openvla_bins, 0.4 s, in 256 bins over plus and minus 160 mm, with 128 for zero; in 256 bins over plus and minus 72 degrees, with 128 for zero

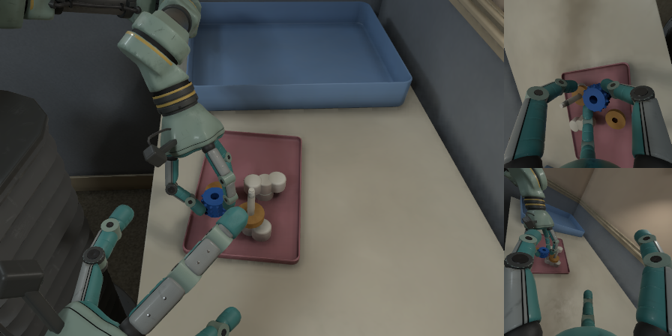R -54 78 375, 51 -56 66, 86 38 -35, 142, tips 0 -82 147, 71 41 147, -71 41 147. L -52 47 649, 34 88 32, -93 36 1, 43, tips 0 31 147, 23 -13 145, -28 -16 147. Camera 594, 3 -70 -72

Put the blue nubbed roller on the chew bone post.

128 128 128 128 128 128 255 128 128 128 128 128 128 128 128 128 145 96 121 128 128 128 78 128 130 128 130 128 128 126 126 128
